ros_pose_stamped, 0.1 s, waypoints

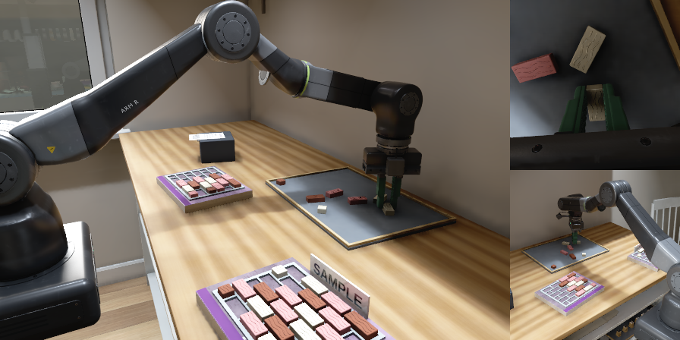R 779 -130 25, 0 0 -100, 86 -51 0, 17. Base. Camera 191 -702 370, 40 86 -32, 90 -43 -2
pose: {position: {x: 0.7793, y: -0.1299, z: 0.0246}, orientation: {x: -0.869, y: -0.494, z: -0.002, w: 0.001}}
gripper: {position: 0.0173}
base: {forward: 0.0000, left: 0.0000, turn_left: 0.000}

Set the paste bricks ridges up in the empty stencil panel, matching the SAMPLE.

pose: {position: {x: 0.7772, y: -0.1265, z: 0.0461}, orientation: {x: -0.869, y: -0.494, z: 0.001, w: -0.001}}
gripper: {position: 0.0003}
base: {forward: 0.0000, left: 0.0001, turn_left: 0.000}
